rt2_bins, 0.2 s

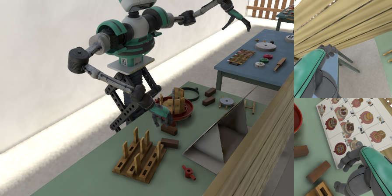R 473 -347 926, 2 3 -100, 76 65 3, 29, tips 15 24 124, 24 69 126, 6 69 125, -10 41 66, -21 39 60. L 485 457 1193, -1 0 -100, -94 -34 1, 96, tips 15 32 111, 21 -125 111, 4 -125 113, -12 -126 108, -30 -122 88. Base. Camera 1064 -1177 1695, -54 66 -52, 78 62 -3

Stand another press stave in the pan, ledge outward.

0 141 97 121 128 127 91 177 128 128 128 128 128 128 128 128 128 128 128 128 128 128 128 128 128 128 128 128 128 0 128 128 128 128 128 128 128 128 128 128 128 128 128 128 128 128 128 128
